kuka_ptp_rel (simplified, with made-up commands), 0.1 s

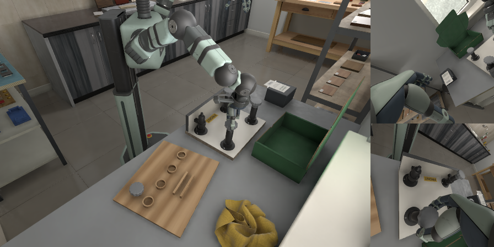R joints 131 29 -30 69 -45 -62 -93, 472 -464 131, 0 -31 -95, -2 95 -31, 49, tips 13 9 105, 20 70 105, 5 70 105, -8 33 55. L joints 159 15 57 86 53 -39 -33, 491 42 422, 0 1 -100, -91 41 1, 81, tips 13 10 103, 18 -89 104, 3 -89 105, -11 -90 102. Torso joints 725. Base. Camera 358 -1107 669, -7 76 -65, 100 9 0

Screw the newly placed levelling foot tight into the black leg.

R: PTP_REL {A1 -2.00, A2 -1.11, A3 -1.44, A4 -2.16, A5 -4.96, A6 -1.95, A7 -7.61}
